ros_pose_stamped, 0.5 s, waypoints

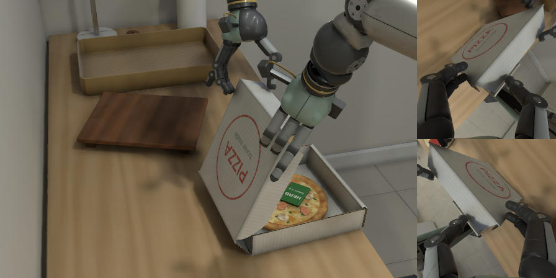R 541 -94 260, 1 47 -88, 81 -52 -27, 70, tips 0 -45 145, 23 43 147, 0 43 147, -23 102 129. L 524 91 261, 9 -46 -88, -70 -66 27, 70, tips 0 44 145, 23 -42 146, 0 -43 146, -23 -100 131. Base. Camera 840 849 791, -18 -81 -56, -97 22 -1
right_pose: {position: {x: 0.5411, y: -0.0944, z: 0.2601}, orientation: {x: -0.865, y: -0.439, z: -0.114, w: 0.216}}
right_gripper: {position: 0.0700}
right_thumb: {thumb_x: 0.0000, thumb_y: -0.0448, thumb_z: 0.1448}
right_index: {index_x: 0.0230, index_y: 0.0426, index_z: 0.1467}
right_middle: {middle_x: 0.0000, middle_y: 0.0430, middle_z: 0.1465}
right_ring: {ring_x: -0.0230, ring_y: 0.1024, ring_z: 0.1289}
left_pose: {position: {x: 0.5243, y: 0.0905, z: 0.2609}, orientation: {x: 0.902, y: -0.357, z: 0.132, w: 0.204}}
left_gripper: {position: 0.0697}
left_thumb: {thumb_x: 0.0000, thumb_y: 0.0443, thumb_z: 0.1453}
left_index: {index_x: 0.0230, index_y: -0.0423, index_z: 0.1464}
left_middle: {middle_x: 0.0000, middle_y: -0.0431, middle_z: 0.1461}
left_ring: {ring_x: -0.0230, ring_y: -0.1002, ring_z: 0.1313}
base: {forward: 0.0000, left: 0.0000, turn_left: 0.000}

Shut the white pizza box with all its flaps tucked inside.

right_pose: {position: {x: 0.5282, y: -0.1107, z: 0.2543}, orientation: {x: -0.845, y: -0.484, z: -0.077, w: 0.214}}
right_gripper: {position: 0.0699}
right_thumb: {thumb_x: 0.0000, thumb_y: -0.0441, thumb_z: 0.1446}
right_index: {index_x: 0.0230, index_y: 0.0429, index_z: 0.1467}
right_middle: {middle_x: 0.0000, middle_y: 0.0435, middle_z: 0.1465}
right_ring: {ring_x: -0.0230, ring_y: 0.1027, ring_z: 0.1287}
left_pose: {position: {x: 0.5082, y: 0.1050, z: 0.2555}, orientation: {x: 0.885, y: -0.406, z: 0.094, w: 0.208}}
left_gripper: {position: 0.0694}
left_thumb: {thumb_x: 0.0000, thumb_y: 0.0443, thumb_z: 0.1454}
left_index: {index_x: 0.0230, index_y: -0.0426, index_z: 0.1464}
left_middle: {middle_x: 0.0000, middle_y: -0.0434, middle_z: 0.1461}
left_ring: {ring_x: -0.0230, ring_y: -0.1032, ring_z: 0.1285}
